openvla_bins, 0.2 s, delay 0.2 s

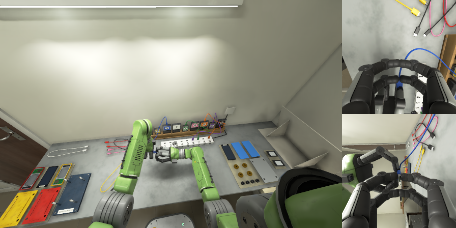R -98 253 706, -100 3 1, 3 72 70, 3, tips 21 -8 131, 18 10 131, -18 5 129, -18 -5 130. L -136 248 721, 0 72 69, -6 -69 72, 0, tips 18 5 131, 18 -4 131, -18 -7 128, -18 9 129. Base. Camera 804, 0 -72 -69

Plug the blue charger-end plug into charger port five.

128 128 128 128 128 128 0 128 128 128 129 128 128 128 128 128 128 128 128 128 128 128 128 128 128 29 128 129 128 128 127 128 128 126 128 128 130 128 128 128 128
